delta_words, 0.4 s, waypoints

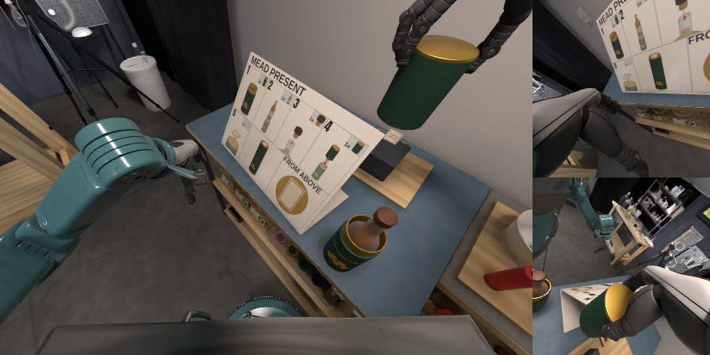R 235 119 284, 1 100 1, -96 1 27, 69, tips 15 7 125, 21 90 126, 4 91 125. L -166 374 267, 0 100 0, 2 0 -100, 96, tips 15 12 123, 21 -106 124, 4 -106 125. Base. Camera 498, 0 81 58, 100 0 0

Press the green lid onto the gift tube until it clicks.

R left 34 down 5 near 109 tipnear 1 ccw 30 close 15t502528497i499481500m500493499 L right 0 B500500500
